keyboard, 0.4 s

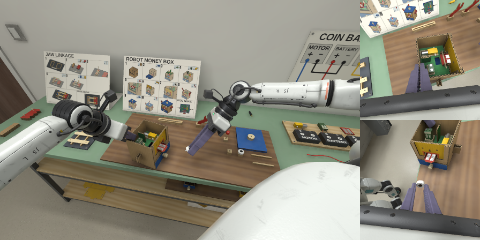R 45 459 379, -57 78 -23, 11 36 93, 23. L -184 437 422, 23 82 52, 92 0 -40, 3. Base. Head -39 40. Camera 558, 0 64 77, 100 0 0

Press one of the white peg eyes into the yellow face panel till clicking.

R> a36 r6 s7 k8 e11 j10 x22 L> x3
